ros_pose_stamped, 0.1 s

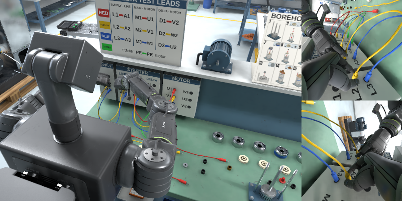R 679 156 165, 65 0 -76, 1 100 0, 7, tips 12 26 104, 16 52 106, 6 37 53, -8 36 47, -18 35 43. L 677 258 164, 65 2 -76, -3 100 0, 7, tips 13 -26 104, 13 -53 106, 6 -37 53, -9 -36 47, -18 -35 43. Base. Camera -260 -311 889, 75 25 -61, 33 -94 2
right_pose: {position: {x: 0.6792, y: 0.1565, z: 0.1653}, orientation: {x: 0.004, y: 0.937, z: -0.001, w: 0.349}}
right_gripper: {position: 0.0067}
right_thumb: {thumb_x: 0.0123, thumb_y: 0.0256, thumb_z: 0.1044}
right_index: {index_x: 0.0162, index_y: 0.0525, index_z: 0.1065}
right_middle: {middle_x: 0.0056, middle_y: 0.0373, middle_z: 0.0530}
right_ring: {ring_x: -0.0083, ring_y: 0.0360, ring_z: 0.0471}
right_little: {little_x: -0.0183, little_y: 0.0350, little_z: 0.0428}
left_pose: {position: {x: 0.6766, y: 0.2584, z: 0.1640}, orientation: {x: -0.014, y: 0.937, z: 0.008, w: 0.348}}
left_gripper: {position: 0.0070}
left_thumb: {thumb_x: 0.0128, thumb_y: -0.0257, thumb_z: 0.1043}
left_index: {index_x: 0.0134, index_y: -0.0534, index_z: 0.1062}
left_middle: {middle_x: 0.0058, middle_y: -0.0374, middle_z: 0.0531}
left_ring: {ring_x: -0.0089, ring_y: -0.0364, ring_z: 0.0473}
left_little: {little_x: -0.0184, little_y: -0.0352, little_z: 0.0432}
base: {forward: 0.0000, left: 0.0000, turn_left: 0.000}

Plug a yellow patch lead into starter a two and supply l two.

right_pose: {position: {x: 0.6682, y: 0.1557, z: 0.1627}, orientation: {x: -0.004, y: 0.924, z: 0.002, w: 0.383}}
right_gripper: {position: 0.0070}
right_thumb: {thumb_x: 0.0126, thumb_y: 0.0260, thumb_z: 0.1044}
right_index: {index_x: 0.0142, index_y: 0.0539, index_z: 0.1060}
right_middle: {middle_x: 0.0056, middle_y: 0.0368, middle_z: 0.0571}
right_ring: {ring_x: -0.0083, ring_y: 0.0349, ring_z: 0.0501}
right_little: {little_x: -0.0183, little_y: 0.0340, little_z: 0.0458}
left_pose: {position: {x: 0.6664, y: 0.2582, z: 0.1626}, orientation: {x: -0.006, y: 0.924, z: 0.003, w: 0.382}}
left_gripper: {position: 0.0073}
left_thumb: {thumb_x: 0.0129, thumb_y: -0.0261, thumb_z: 0.1043}
left_index: {index_x: 0.0134, index_y: -0.0539, index_z: 0.1062}
left_middle: {middle_x: 0.0058, middle_y: -0.0369, middle_z: 0.0560}
left_ring: {ring_x: -0.0089, ring_y: -0.0354, ring_z: 0.0503}
left_little: {little_x: -0.0179, little_y: -0.0342, little_z: 0.0452}
base: {forward: -0.0001, left: 0.0000, turn_left: 0.000}
